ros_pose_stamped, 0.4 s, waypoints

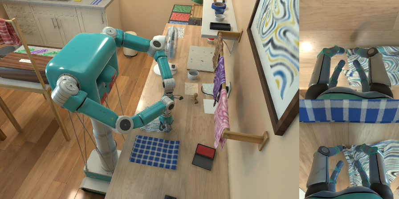R 484 -43 946, 1 1 -100, -71 70 0, 44, tips 0 -29 123, 28 0 123, 0 28 123, -29 0 123. L 466 136 943, 0 0 -100, 72 -69 0, 34, tips 0 24 123, 23 0 123, 0 -23 123, -23 0 123. Base. Camera 582 -909 2011, -16 71 -69, 98 22 -1
right_pose: {position: {x: 0.4838, y: -0.0429, z: 0.9459}, orientation: {x: -0.387, y: 0.922, z: 0.002, w: 0.003}}
right_gripper: {position: 0.0436}
right_thumb: {thumb_x: 0.0000, thumb_y: -0.0287, thumb_z: 0.1235}
right_index: {index_x: 0.0284, index_y: 0.0000, index_z: 0.1231}
right_middle: {middle_x: 0.0000, middle_y: 0.0284, middle_z: 0.1232}
right_ring: {ring_x: -0.0290, ring_y: 0.0000, ring_z: 0.1228}
left_pose: {position: {x: 0.4663, y: 0.1361, z: 0.9433}, orientation: {x: 0.920, y: 0.391, z: 0.000, w: 0.000}}
left_gripper: {position: 0.0336}
left_thumb: {thumb_x: 0.0000, thumb_y: 0.0239, thumb_z: 0.1232}
left_index: {index_x: 0.0233, index_y: 0.0000, index_z: 0.1228}
left_middle: {middle_x: 0.0000, middle_y: -0.0231, middle_z: 0.1227}
left_ring: {ring_x: -0.0230, ring_y: 0.0000, ring_z: 0.1228}
base: {forward: 0.0000, left: 0.0000, turn_left: 0.000}

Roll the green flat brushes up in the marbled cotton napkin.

right_pose: {position: {x: 0.4823, y: -0.0422, z: 0.9225}, orientation: {x: -0.387, y: 0.922, z: 0.003, w: -0.002}}
right_gripper: {position: 0.0437}
right_thumb: {thumb_x: 0.0000, thumb_y: -0.0288, thumb_z: 0.1235}
right_index: {index_x: 0.0285, index_y: 0.0000, index_z: 0.1230}
right_middle: {middle_x: 0.0000, middle_y: 0.0285, middle_z: 0.1232}
right_ring: {ring_x: -0.0291, ring_y: 0.0000, ring_z: 0.1228}
left_pose: {position: {x: 0.4681, y: 0.1336, z: 0.9233}, orientation: {x: 0.921, y: 0.390, z: 0.000, w: 0.000}}
left_gripper: {position: 0.0338}
left_thumb: {thumb_x: 0.0000, thumb_y: 0.0240, thumb_z: 0.1232}
left_index: {index_x: 0.0236, index_y: 0.0000, index_z: 0.1229}
left_middle: {middle_x: 0.0000, middle_y: -0.0235, middle_z: 0.1229}
left_ring: {ring_x: -0.0233, ring_y: 0.0000, ring_z: 0.1229}
base: {forward: 0.0002, left: 0.0000, turn_left: 0.000}
